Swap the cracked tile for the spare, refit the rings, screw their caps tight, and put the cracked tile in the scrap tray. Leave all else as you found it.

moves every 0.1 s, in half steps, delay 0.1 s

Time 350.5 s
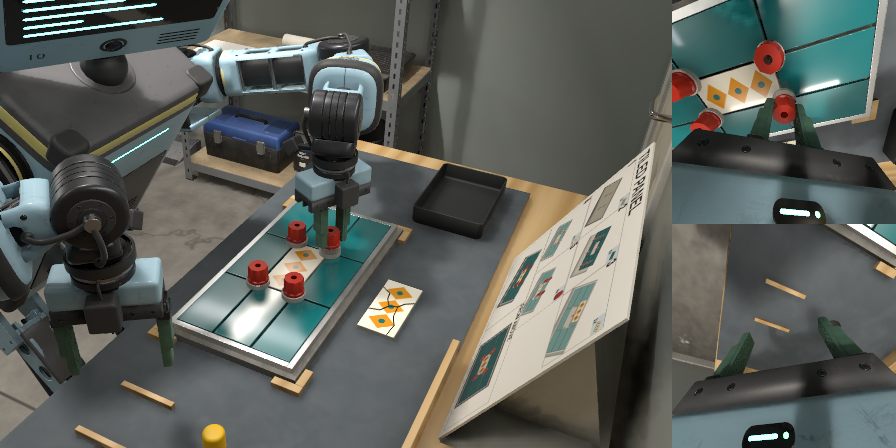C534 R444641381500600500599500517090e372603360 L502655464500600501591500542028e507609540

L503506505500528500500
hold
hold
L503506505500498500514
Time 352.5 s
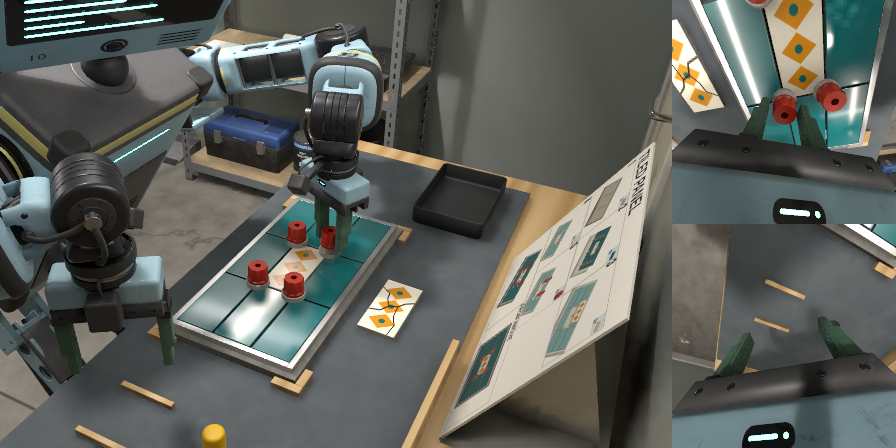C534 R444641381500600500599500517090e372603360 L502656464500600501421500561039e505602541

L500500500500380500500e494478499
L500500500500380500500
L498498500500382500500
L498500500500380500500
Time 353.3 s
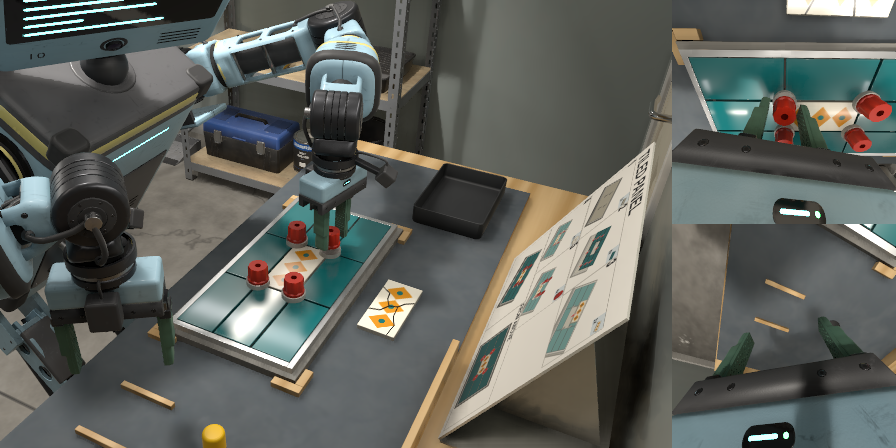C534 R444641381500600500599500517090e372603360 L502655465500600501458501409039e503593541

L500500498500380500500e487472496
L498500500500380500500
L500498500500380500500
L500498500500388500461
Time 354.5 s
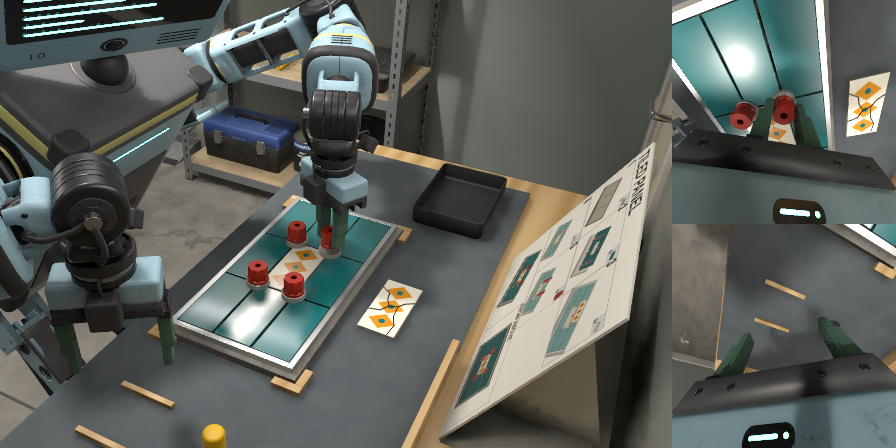C534 R444641381500600500599500517090e372603360 L502655465500600501531501405029e501589541

L500500500500620500500
L500500500500620500500e510522498
L500500500500620500500
L500500502500620500500
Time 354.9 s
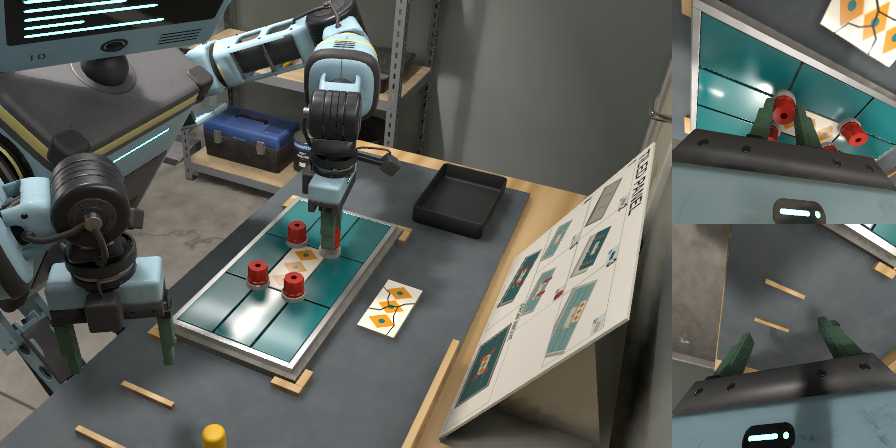C534 R444641381500600500599500517090e372603360 L502655464500600500454500411029e503594541

L500500502502620500500
L502500502502620500500e505518497
L502500502500620500500
L503500504500620500500
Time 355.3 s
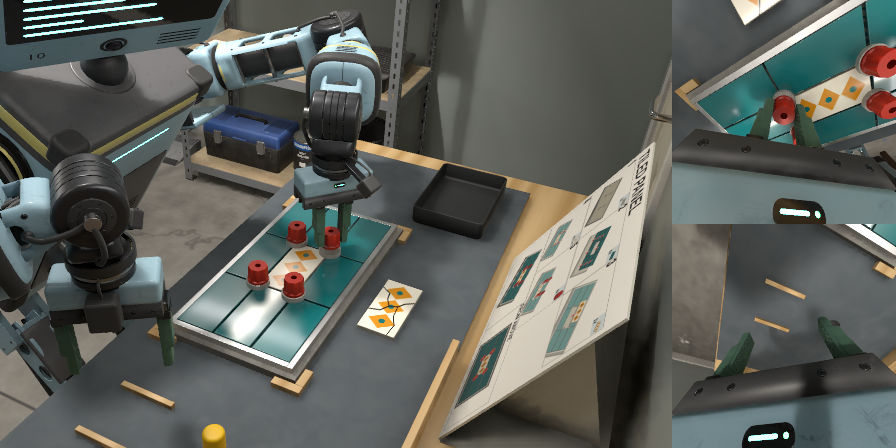C534 R444641381500600500599500517090e372603360 L502655464500600501402500480029e505599541

L503500504500620500500e504514501
L503500504500620500500
L505500503500620500500
L505500503500622500500
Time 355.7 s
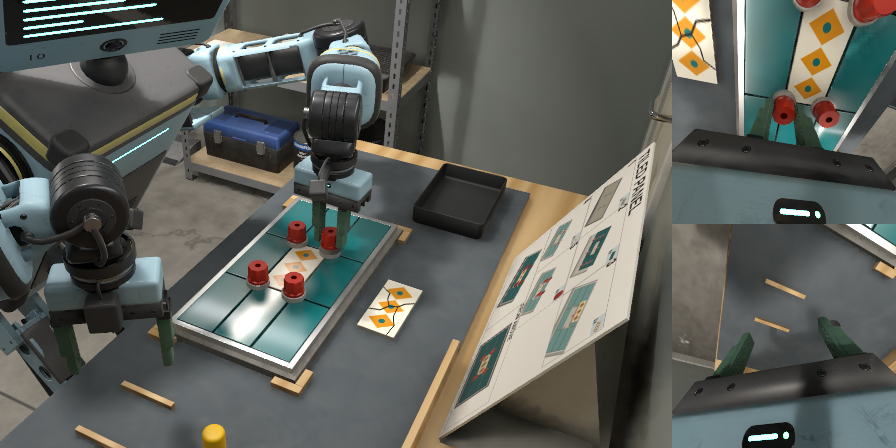C534 R444641381500600500599500517090e372603360 L502655464500600501424499565029e506603541

L505500503500620498500e502508502
L505500503500618498500
L505502503500620500500
L505502503500620500500
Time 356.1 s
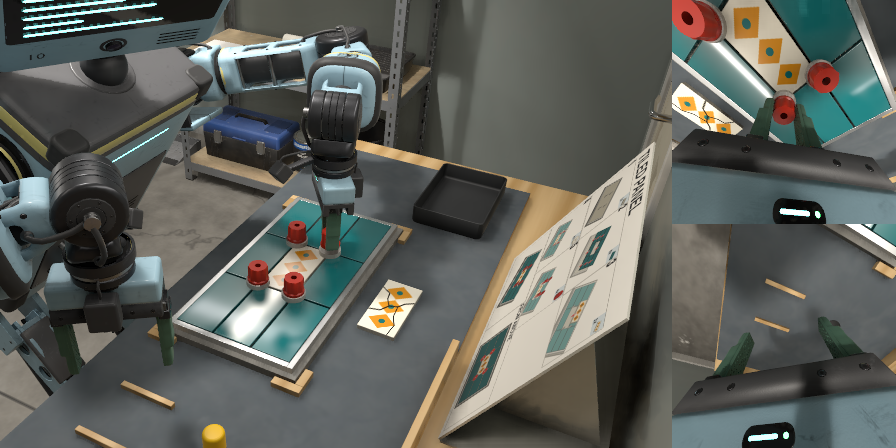C534 R444641381500600500599500517090e372603360 L502655464500600501503499600029e506606541

L505502503500620500500
L504502501500618500500e502510498
L504502501500618500500
L504502501500610500500
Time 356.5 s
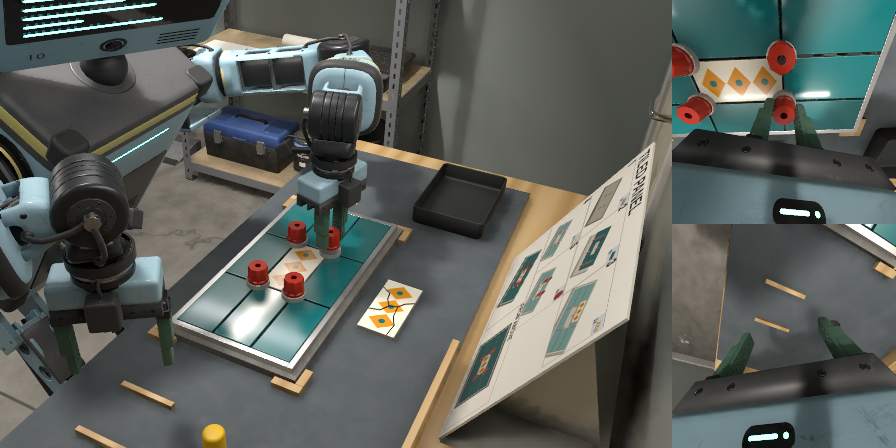C534 R444641381500600500599500517090e372603360 L502655464500600501580500560029e507609541

L504500501500570500500
L504500501500528500500
hold
hold
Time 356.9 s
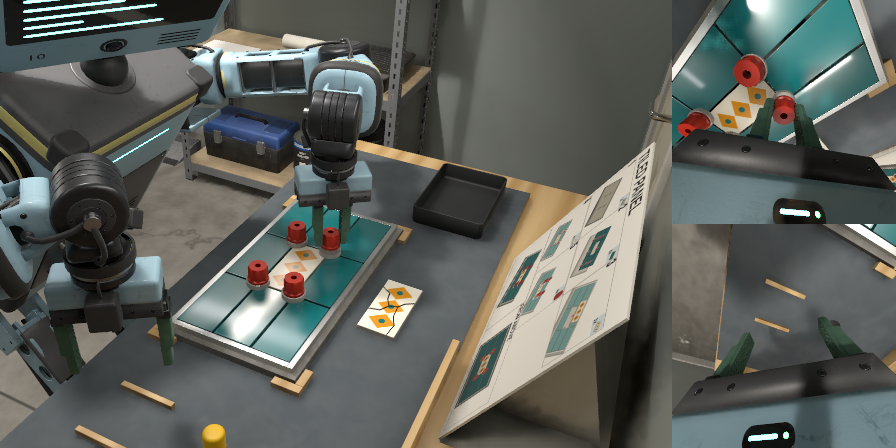C534 R444641381500600500599500517090e372603360 L502655464500600501598500521029e507610541

L504500501500498500515
L504500501500498500510
hold
L500500500500500500500
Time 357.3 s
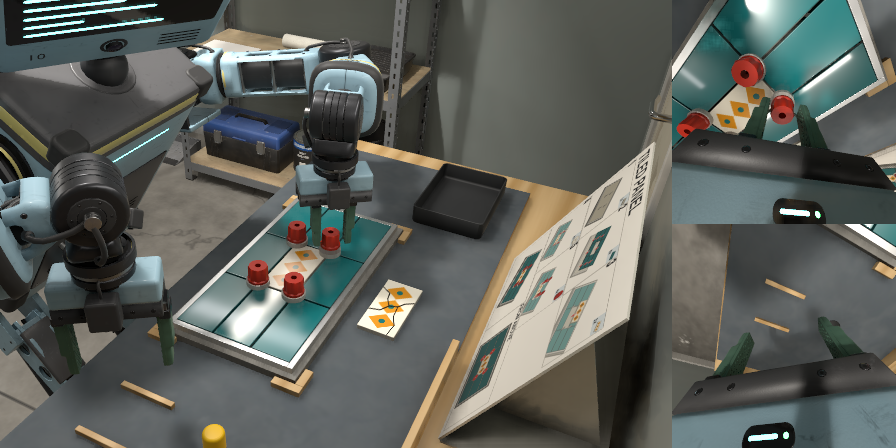C534 R444641381500600500599500517090e372603360 L502655465500600501598500521039e507610541

L498500500500494500500
L500500500500456500500e498488500
L500500500500414500500
L500500500500390500500
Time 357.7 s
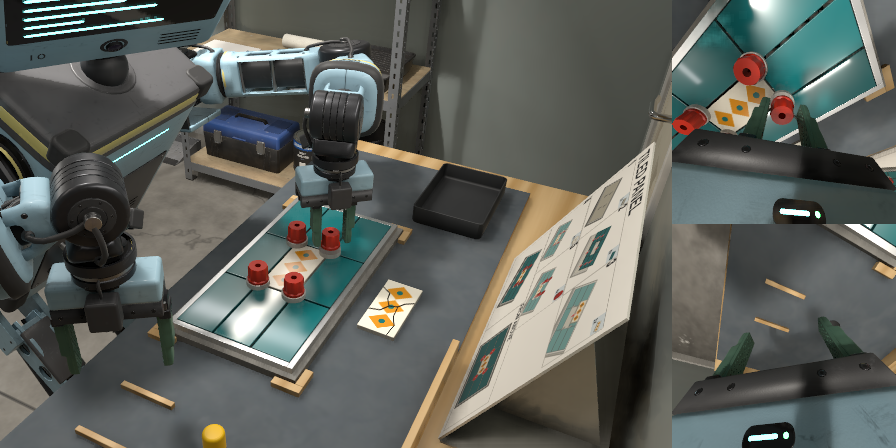C534 R444641381500600500599500517090e372603360 L502655465500600501591500542039e507608541

L500500498500382500500
L500500500500380500500e498488500
L500500500500378500500
L500500500500380500500
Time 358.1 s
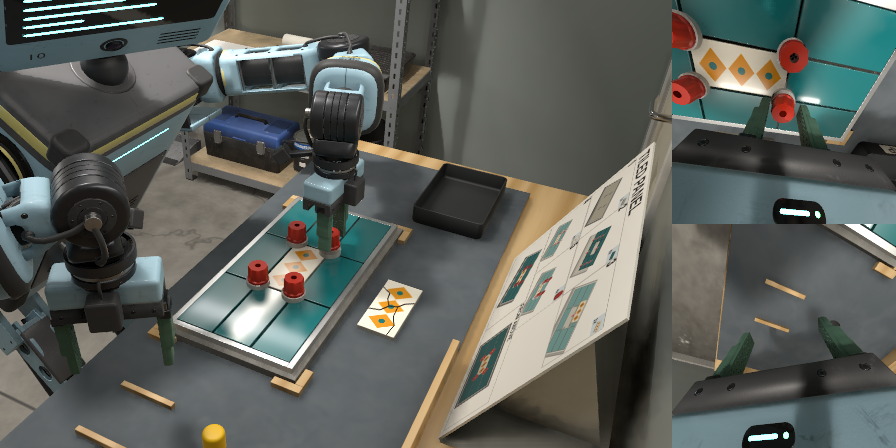C534 R444641381500600500599500517090e372603360 L502655465500600501525499597039e507606541

L500500500500382500500e496484503
L500500500500380498500
L498500500500380498500
L500500498500380500500e496484499
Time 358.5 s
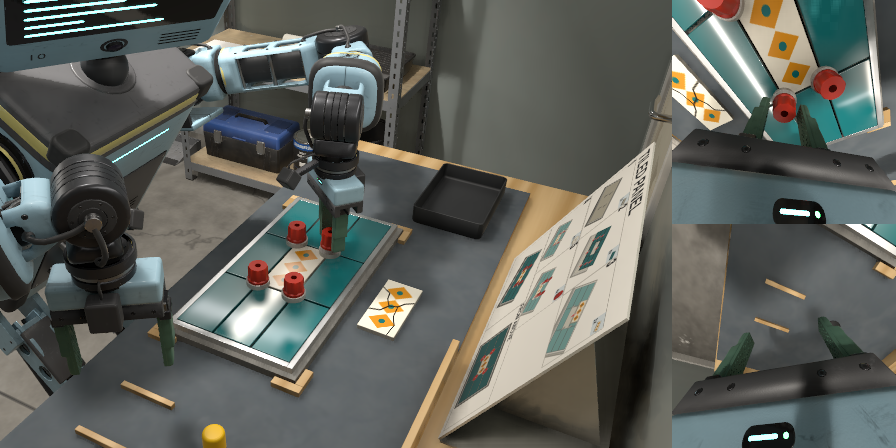C534 R444641381500600500599500517090e372603360 L502656465500600501432500573039e506603541

L500500500500380500500
L500500500500380500500
L500500500498380500500e494478501
L500500500500380500500
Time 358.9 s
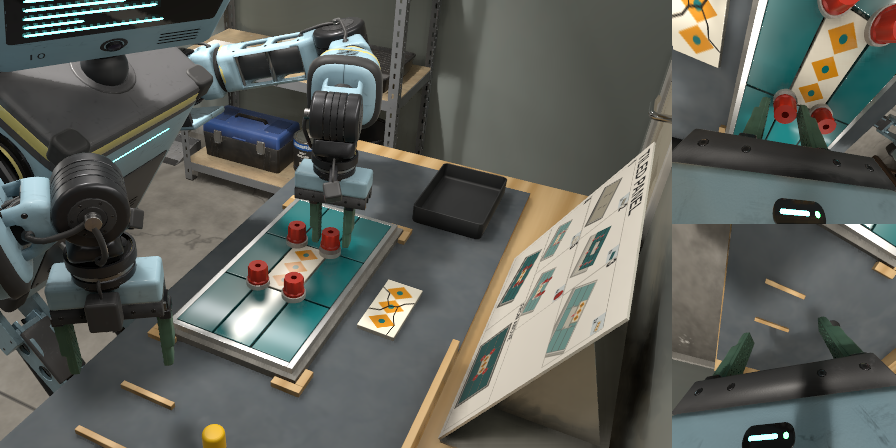C534 R444641381500600500599500517090e372603360 L502656465500600501400500503039e505599541

L498498500500380500500
L498500498500380500500
L500500498500380500500
L500500500500380500500e489472496
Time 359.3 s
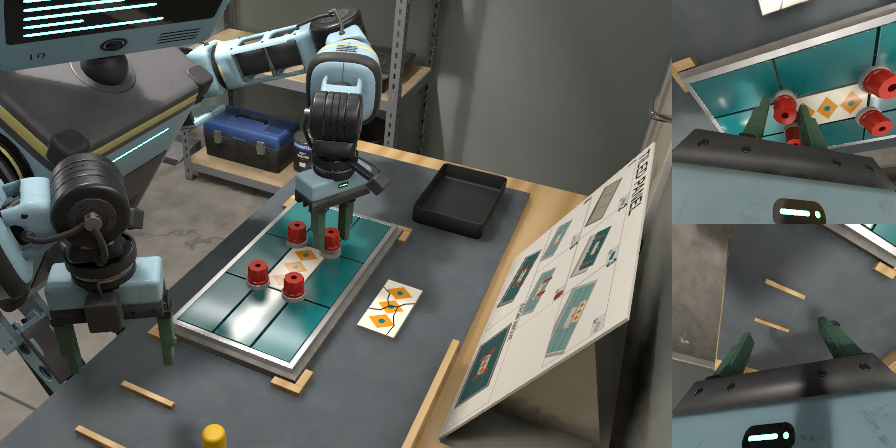C534 R444641381500600500599500517090e372603360 L502656465500600501436500424039e504596541

L500500500500380500500
L500498500500380498500
L500500500500380500500
L500500500500380500500
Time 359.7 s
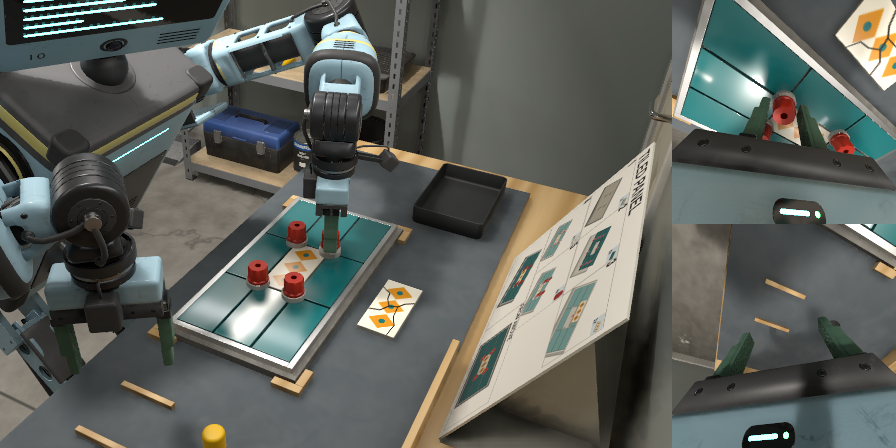C534 R444641381500600500599500517090e372603360 L502656465500600501520500402039e501590541

L500500500500384500461
L500500498500420500500e489478494
L500500500500468500500
hold
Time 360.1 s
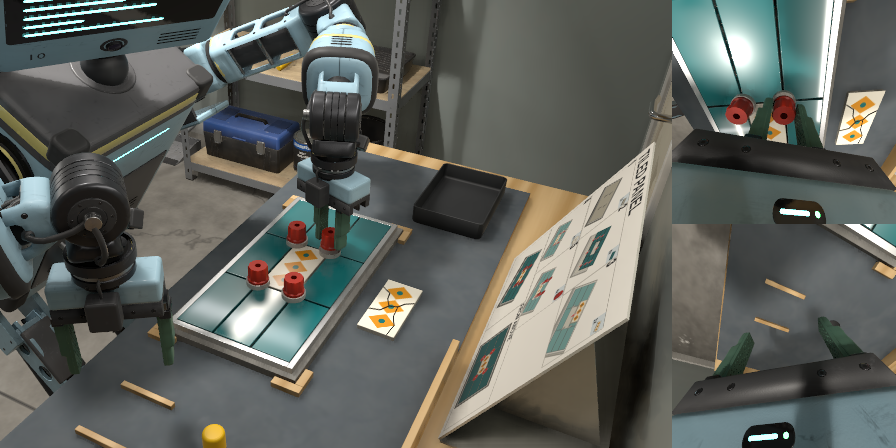C534 R444641381500600500599500517090e372603360 L502656465500600501578500437030e499586540

L500500498500504500500
L500500498500540500500
L500500498500588500500
L500500500500616500500
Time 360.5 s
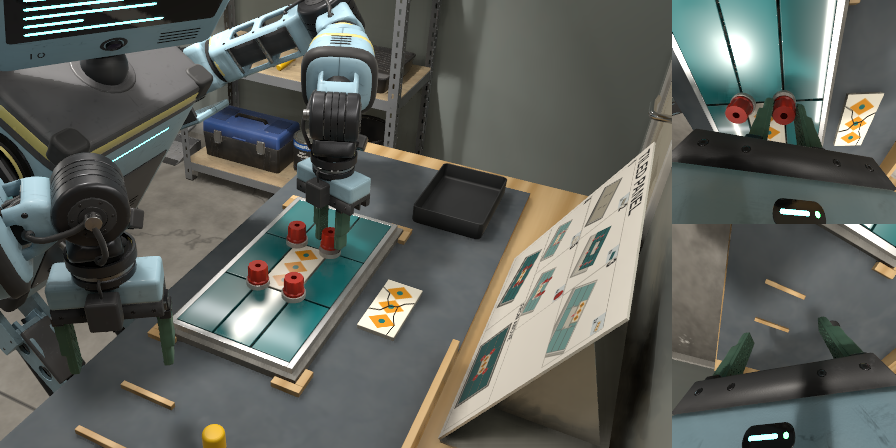C534 R444641381500600500599500517090e372603360 L502656465500600501564501423030e500588541

L500500500500622500500
L500500500500620500500e509520502
L500500500500620500500
L500500500500620500500
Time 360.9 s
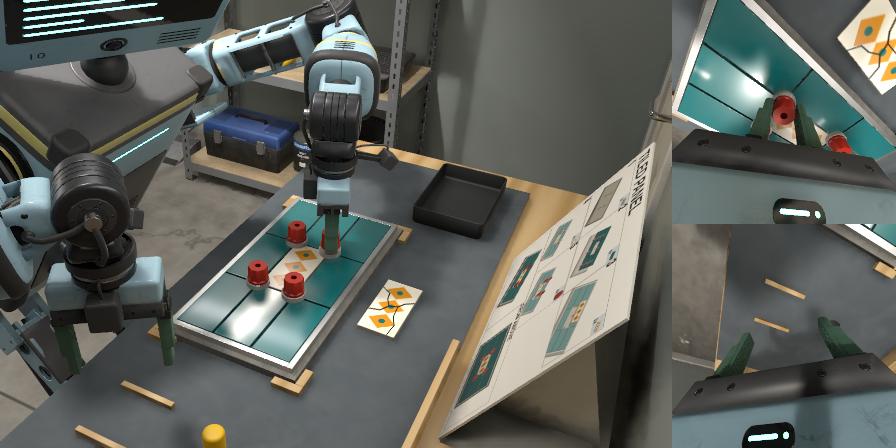C534 R444641381500600500599500517090e372603360 L502656464500600501480501402030e503593541

L500500502500620500500
L500500502500620500500
L502500502500620500500e506518499
L502500502500620500500
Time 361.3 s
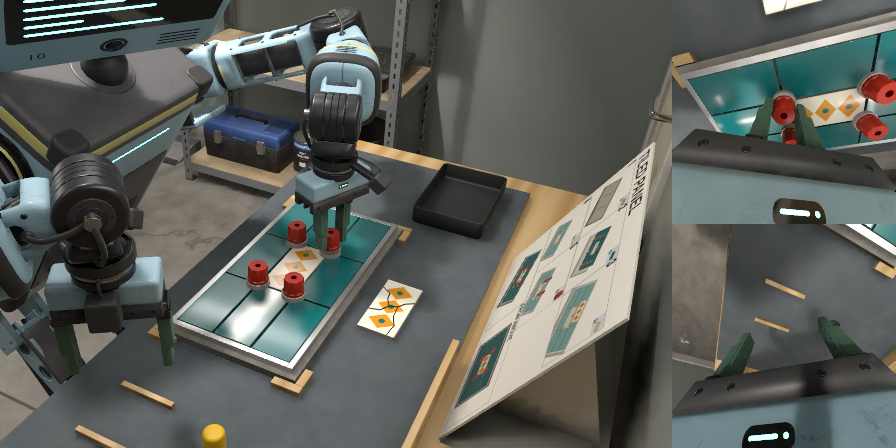C534 R444641381500600500599500517090e372603360 L502656464500600501406500465030e505598541

L503500504500620500500
L503500504500620500500e504514501
L503500504500622500500
L505500503500620500500
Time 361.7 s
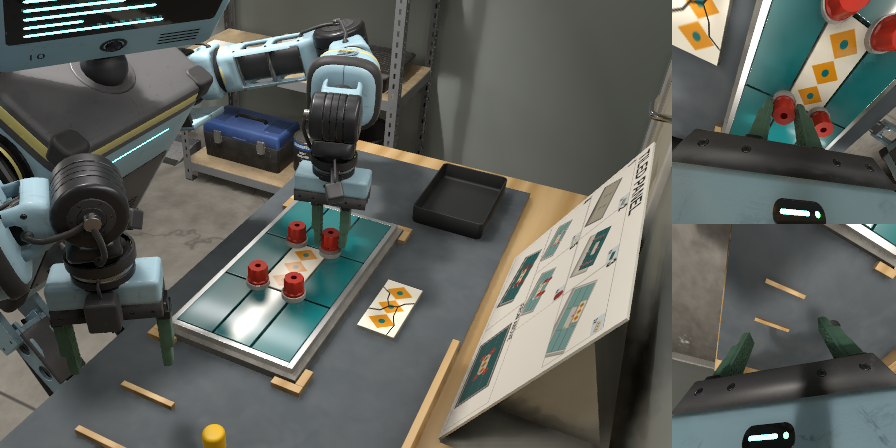C534 R444641381500600500599500517090e372603360 L502656464500600501409499542030e506602541

L505500503500620500500
L505500503500620500500e503510504
L505500503500620500500
L505500503500618500500
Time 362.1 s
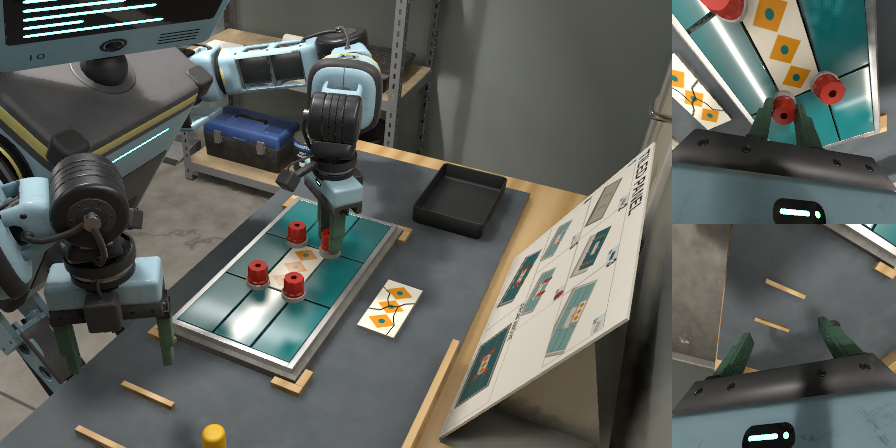C534 R444641381500600500599500517090e372603360 L502656464500600501477499597030e506605541

L505500503500620500500
L505500503500620500500e502510502
L504500501500620500500
L504500501500616500500
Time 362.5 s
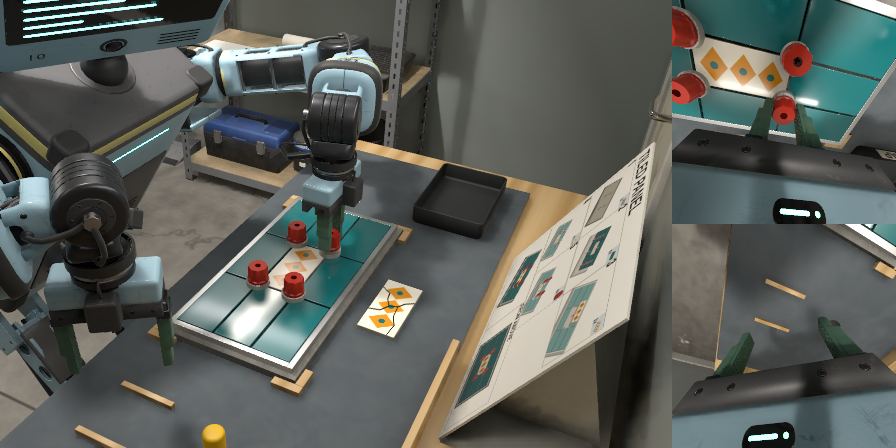C534 R444641381500600500599500517090e372603360 L502656464500600501561499579030e507608541

L504500501500614500500
L504500501500580500500
L504500501500536500500
hold
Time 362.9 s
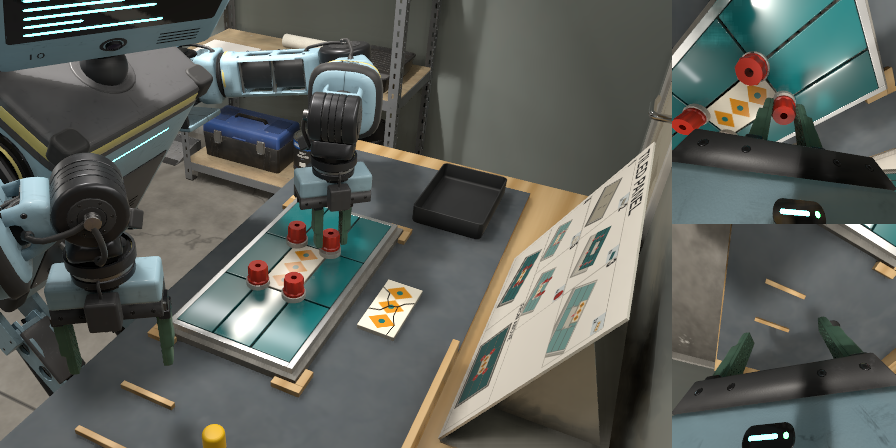C534 R444641381500600500599500517090e372603360 L502656464500600501598500522030e507611541

hold
L504500501500498500515
L504500501500498500509
hold
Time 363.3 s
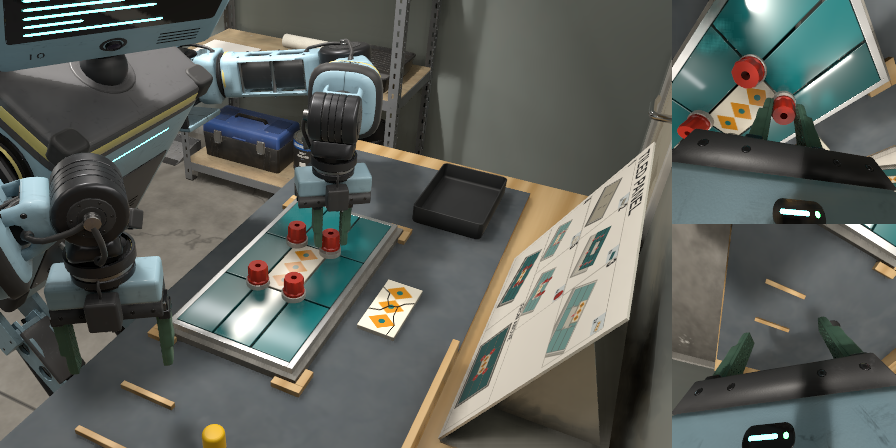C534 R444641381500600500599500517090e372603360 L502656465500600501598500521040e507611541

hold
L500500500500498500500
L500500500500466500500e499492504
L500500500500420500500
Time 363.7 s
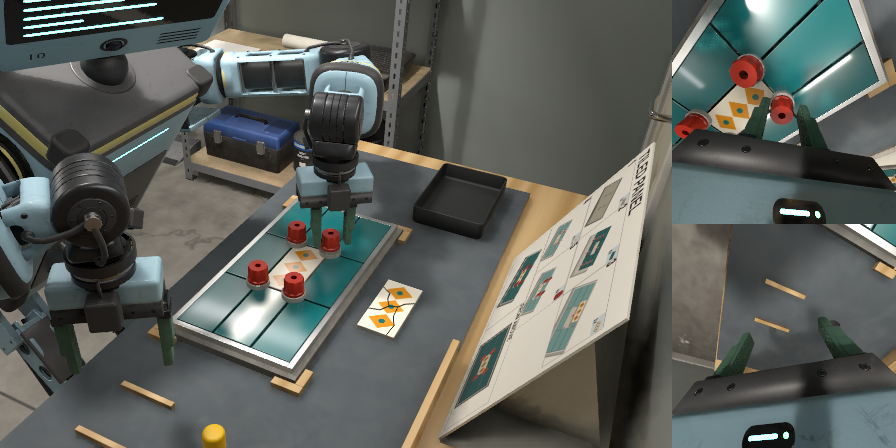C534 R444641381500600500599500517090e372603360 L502656465500600501595500531039e507610541

L500500500500392500500
L498500498500382500500e498488498
L500500498500380500500
L500500500500380500500e497482505
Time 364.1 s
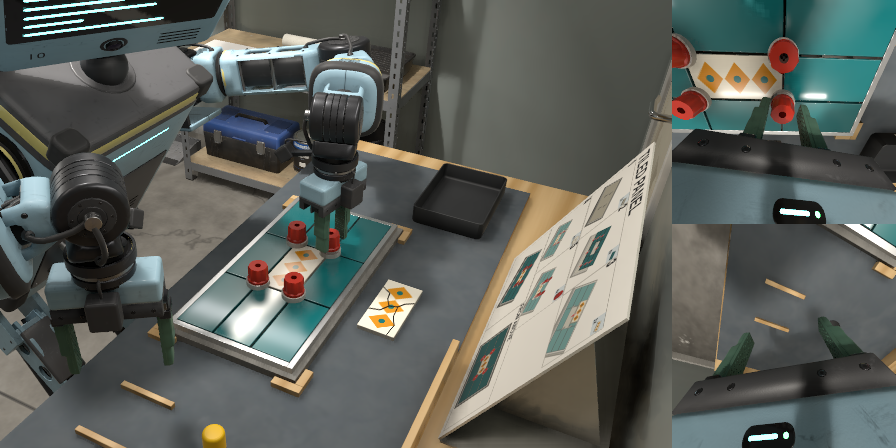C534 R444641381500600500599500517090e372603360 L502656464500600501540499592039e507607541

L500500500500380500500
L500498500500380500500
L500500500500380500500
L500500500500380500500
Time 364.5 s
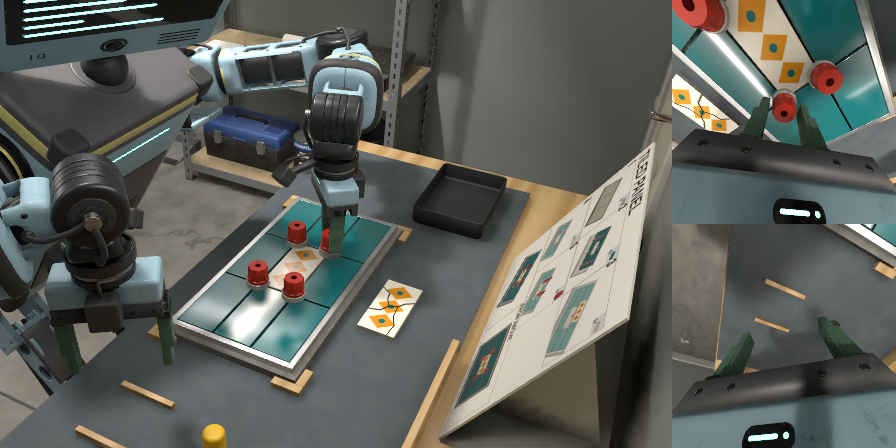C534 R444641381500600500599500517090e372603360 L502656465500600501453499588039e506605541

L500500500500380498500e496482501
L500500500500380498500
L498500500498380500500e495478503
L498500500498380500500
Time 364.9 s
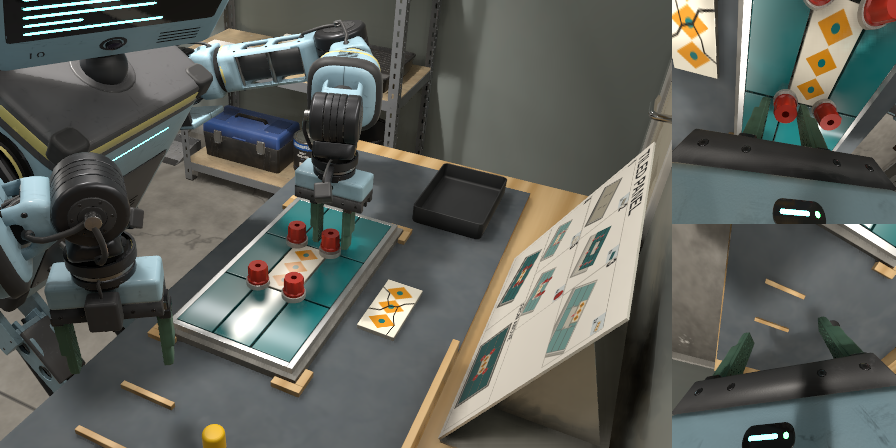C534 R444641381500600500599500517090e372603360 L502656465500600501402500518039e505601541

L500498500500380500500
L500500498500380500500
L500502498500380500500
L500500500500380500500e491476498
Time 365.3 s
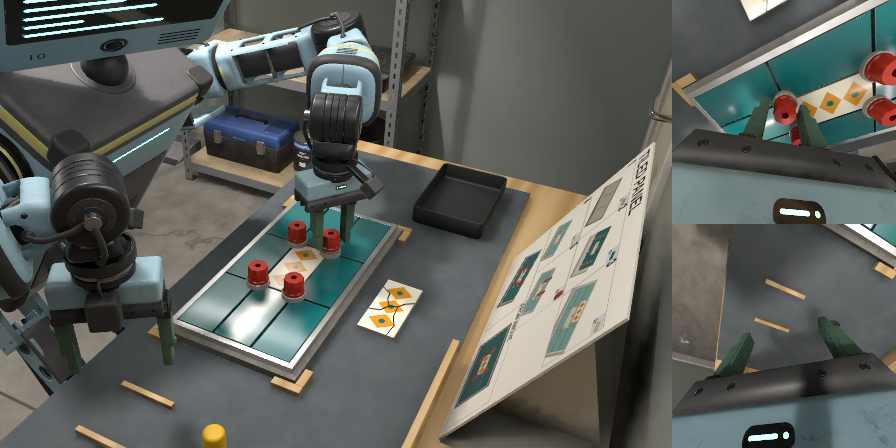C534 R444641381500600500599500517090e372603360 L502656464500600501424500435039e504598541

L500498500500380500500
L500498500500380500500
L500500500500380500500
L500500500500380500500e489474496
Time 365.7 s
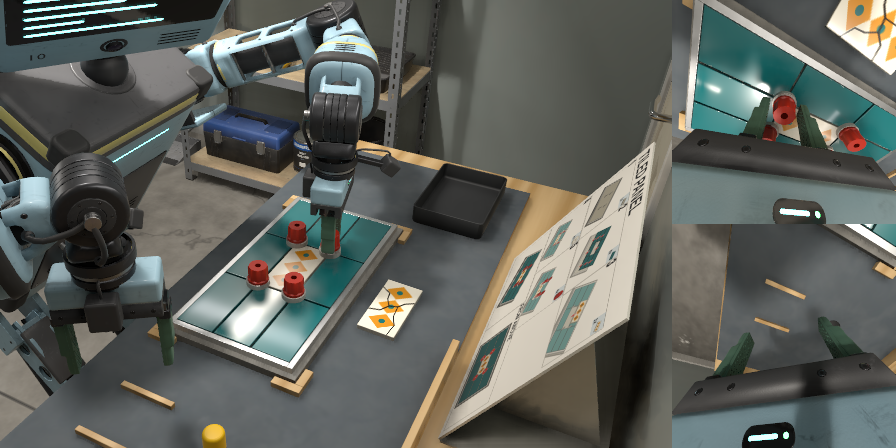C534 R444641381500600500599500517090e372603360 L502656465500600501504501400039e502593541

L498500500500380500500
L500500498500382500461
L500500500500412500500
L500500500500458500500
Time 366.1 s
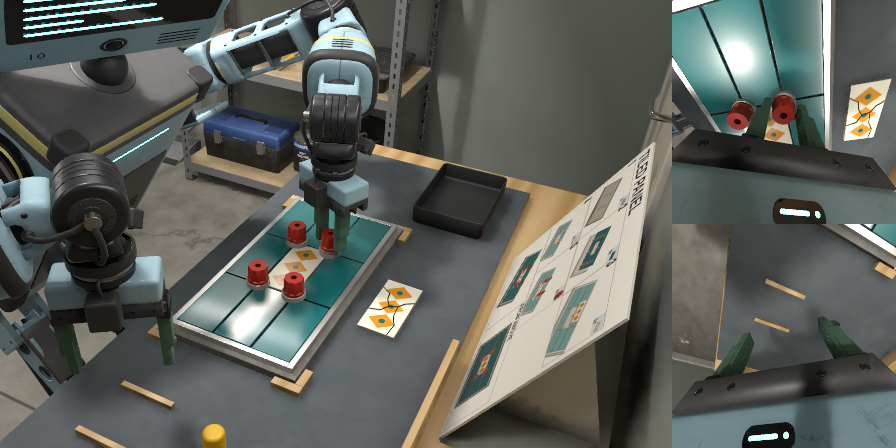C534 R444641381500600500599500517090e372603360 L502656465500600501575500434030e500588540

hold
hold
L502500500500532500500
L502500500500580500500e507512503
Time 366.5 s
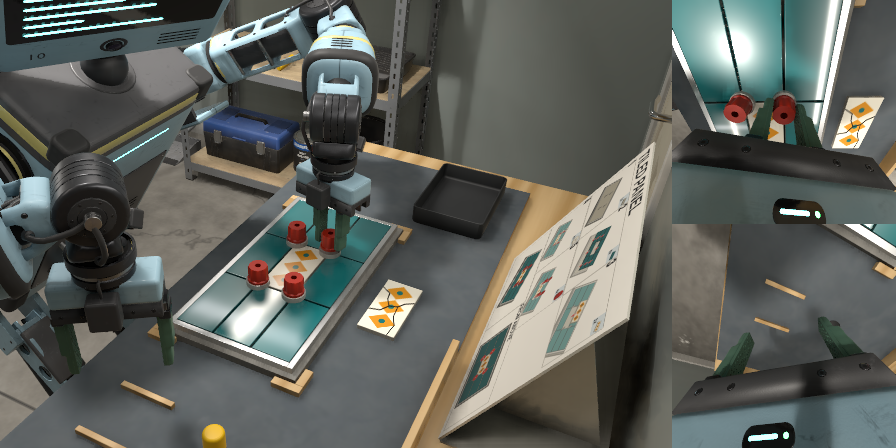C534 R444641381500600500599500517090e372603360 L502656465500600501572501431029e500588540

L502500500500610500500
L502500500500620500500
L502500500500620500500
L502500500500620500500
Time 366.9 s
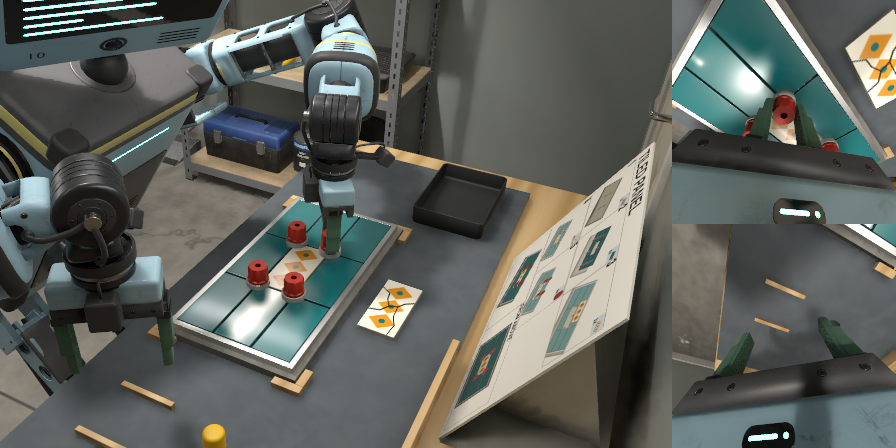C534 R444641381500600500599500517090e372603360 L502656465500600501495501400029e503593541

L502500502500620500500e507518503
L502500502500620500500
L502500502500618500500
L502500502500620500500
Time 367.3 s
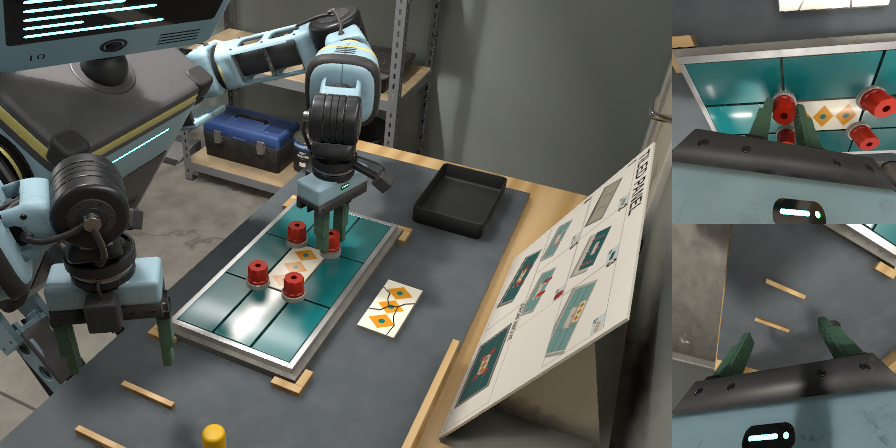C534 R444641381500600500599500517090e372603360 L502656464500600501419500442029e504598541

L502500502500620500500e505514503
L502500502500620500500
L502500502500620500500
L502500502500620500500
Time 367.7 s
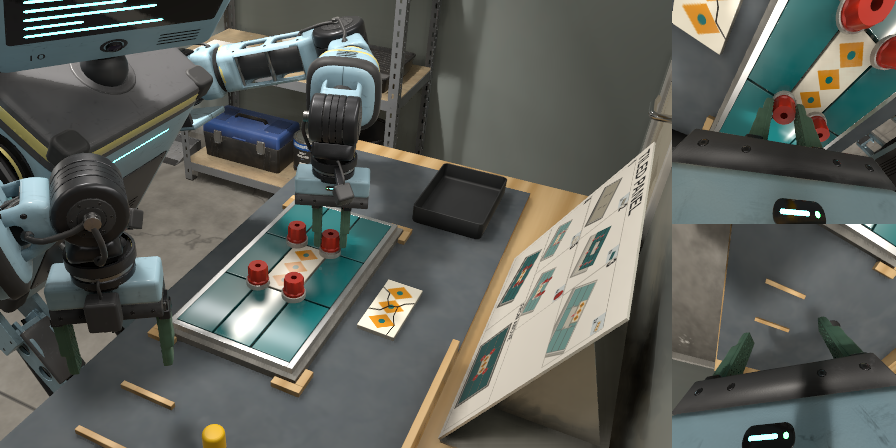C534 R444641381500600500599500517090e372603360 L502657464500600501404500527029e505602541

L502500502500620500500
L504500501500620500500e502508502
L505500503500620500500
L505500503500620500500
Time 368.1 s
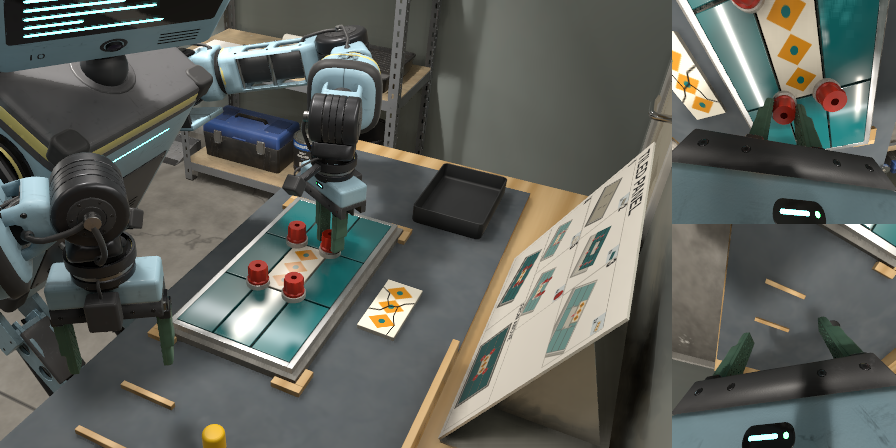C534 R444641381500600500599500517090e372603360 L502657464500600500462499592029e506605541

L505500503500620500500
L504500501500620500500
L504500501500620500500e502510498
L505500503500620500500
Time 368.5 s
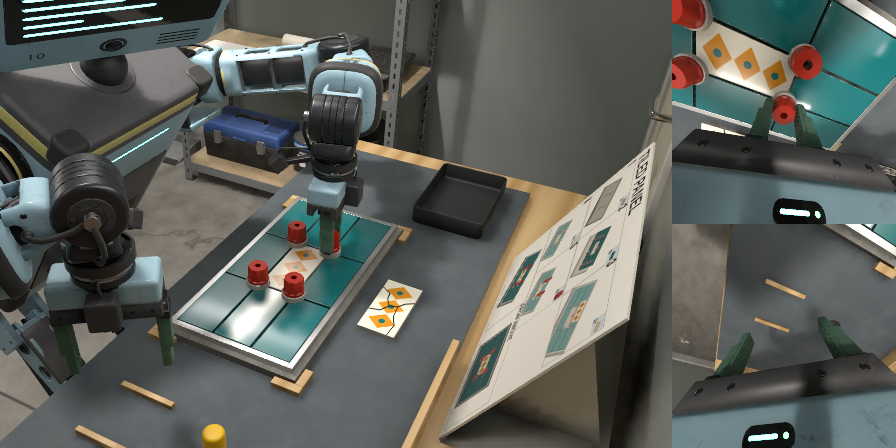C534 R444641381500600500599500517090e372603360 L502657464500600501548500588029e507608541

L505500503500618500500
L505500503500616500500
L504500501500590500500e500502502
L504500501500544500500
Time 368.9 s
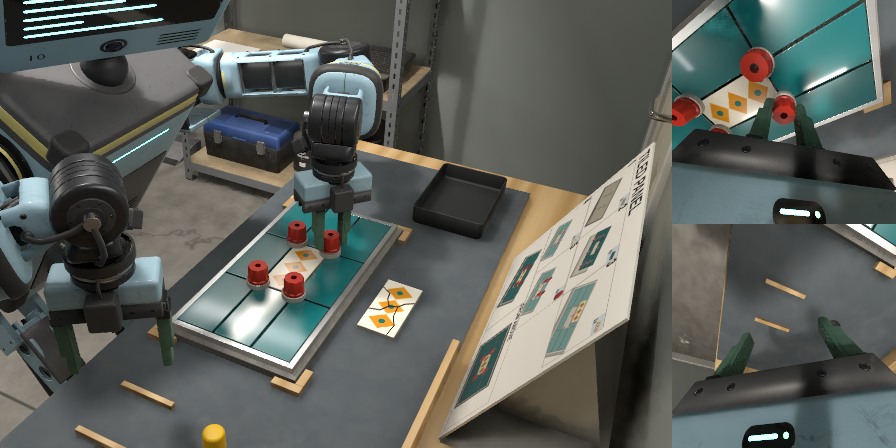C534 R444641381500600500599500517090e372603360 L502657464500600501597500523029e507610541

hold
hold
L505500503500500500500
hold
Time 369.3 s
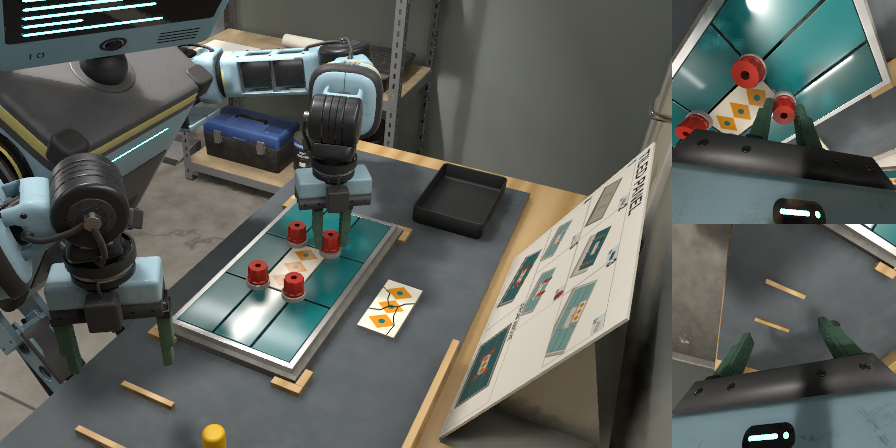C534 R444641381500600500599500517090e372603360 L502657464500600501598500521029e507610541

hold
L504500501500498500515
L504500501500498500510
hold
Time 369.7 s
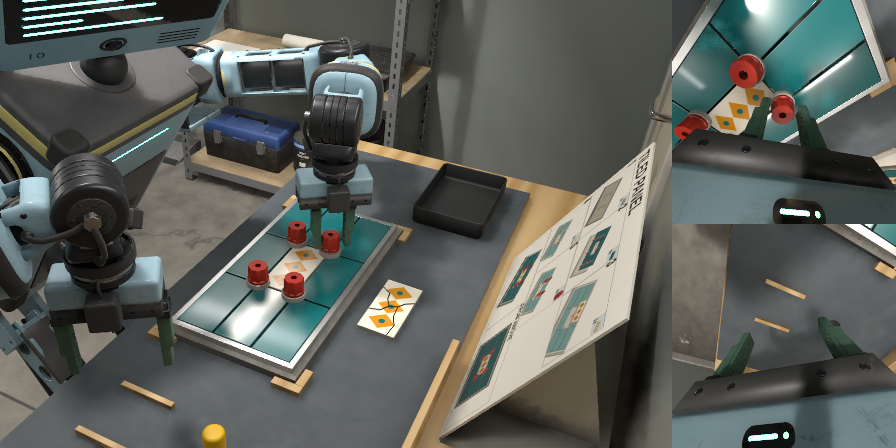C534 R444641381500600500599500517090e372603360 L503657465500600501598500521039e507610541

hold
L498500500500474500500
L498500500500428500500
L500500500500396500500
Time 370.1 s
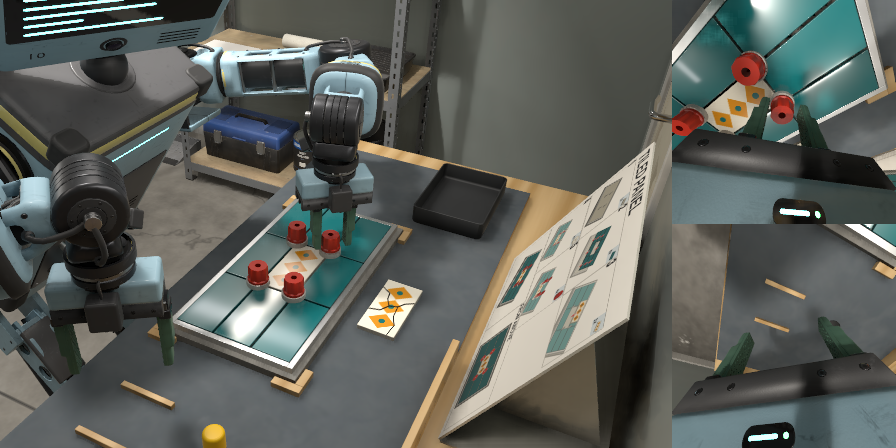C534 R444641381500600500599500517090e372603360 L502657465500600501590500545039e507610541

L500500500500384500500
L500500500500380500500e496482503
L500500500500380500500
L500498500500380500500
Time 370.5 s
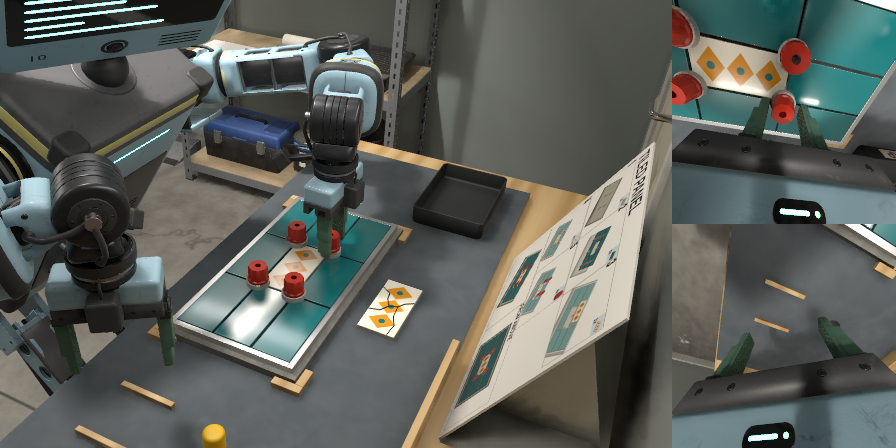C534 R444641381500600500599500517090e372604360 L502657465500600501523499597039e507607541

L500498500500380500500
L500500500500380500500
L500500500500380500500
L500500500500380500500e496480501
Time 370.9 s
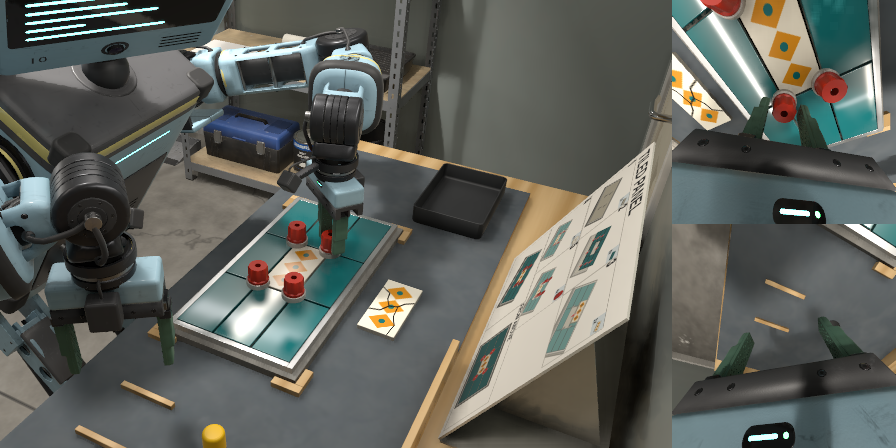C534 R444641381500600500599500517090e372604360 L502657465500600501438499579039e506605541

L500500500500380500500
L500500498500380498500
L498502500500380500500
L500498500500380500500e494480501
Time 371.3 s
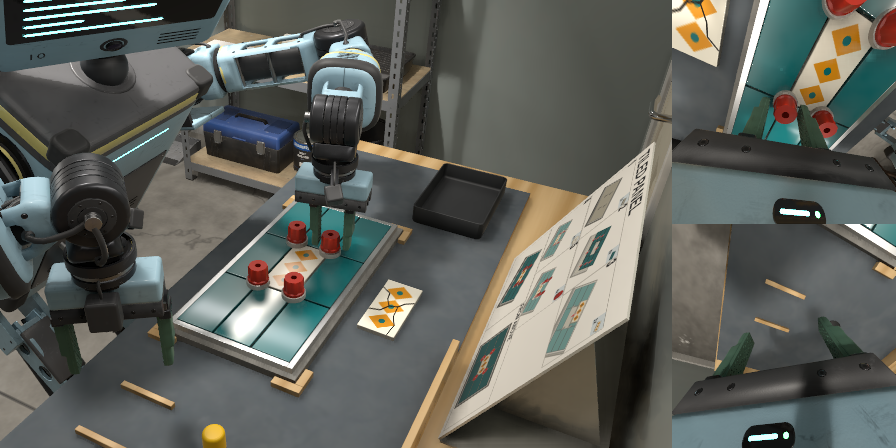C534 R444641381500600500599500517090e372603360 L502657465500600501400500501039e505601541

L500500500500380500500
L500500500500380500500
L500500498500380500500
L500500500500380500500e492476500
